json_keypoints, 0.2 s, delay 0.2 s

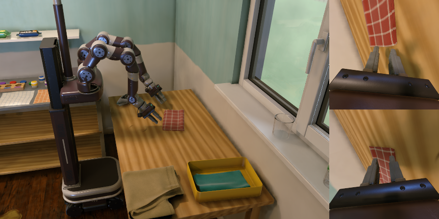R 476 -255 75, 68 -23 -69, -66 21 -72, 27. L 574 7 71, 53 -49 -69, -50 48 -72, 26. Base. Camera 109 -1863 1074, 22 85 -49, 97 -24 1
{"right": {"points": [394.6, -226.9, 157.9, 491.9, -259.5, 91.4, 460.8, -249.6, 57.7]}, "left": {"points": [511.2, 66.7, 153.8, 562.7, 18.5, 54.1, 586.0, -3.7, 87.6]}, "base": [0.0, 0.0, 0.000]}

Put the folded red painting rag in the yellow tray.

{"right": {"points": [381.2, -223.2, 183.1, 478.7, -255.9, 116.9, 447.7, -246.1, 83.1]}, "left": {"points": [502.0, 75.2, 181.0, 553.0, 27.2, 80.9, 576.4, 4.9, 114.3]}, "base": [0.0, 0.1, 0.000]}
